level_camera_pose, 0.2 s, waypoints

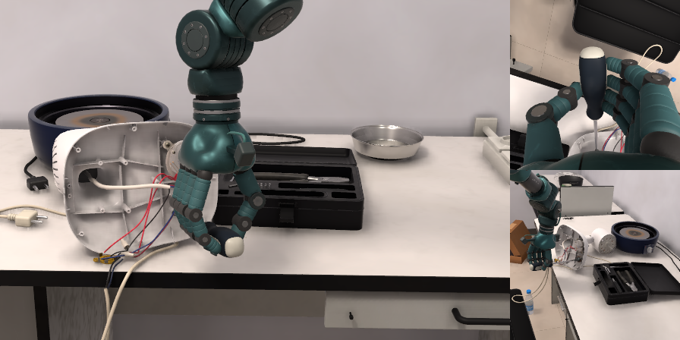R -39 417 952, 3 99 -15, -92 -3 -39, 24, tips 0 -23 145, 35 19 146, 12 20 146, -12 18 146, -35 16 146. Camera 510, 1 33 94, 100 -2 0
R490604488503599485408497461024t500500500i500500500m500500500r500500500l500500500

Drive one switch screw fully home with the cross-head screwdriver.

R490605488517598493410513459009t500527489i500489496m500487496r500490496l500491497
